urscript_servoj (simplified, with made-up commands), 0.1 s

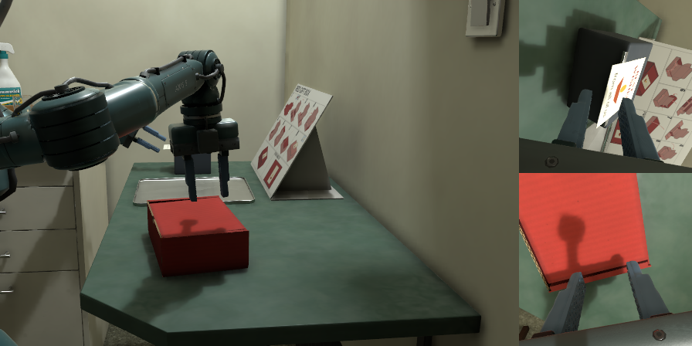R joints 103 22 -85 84 97 -98 -36, 503 -67 936, 8 2 -100, 99 15 8, 44. L joints 144 118 -117 81 -81 59 -130, 382 695 885, 86 0 -51, 51 0 86, 29. Torso joints 244. Base. Camera 467 -985 1185, 13 96 -23, 99 -13 1
right: servoj([1.7951, 0.3775, -1.4922, 1.4607, 1.7016, -1.7030, -0.6236])
right: rq_move(153)
left: servoj([2.5088, 2.0641, -2.0335, 1.4114, -1.4213, 1.0343, -2.2711])
left: rq_move(187)
set_torso([0.244])
set_base([0.000, 0.000, 0.0000])

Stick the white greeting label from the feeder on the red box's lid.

left: servoj([2.5240, 2.0218, -2.0931, 1.3805, -1.4015, 0.9885, -2.2680])
left: rq_move(186)
set_base([0.000, 0.000, 0.0001])
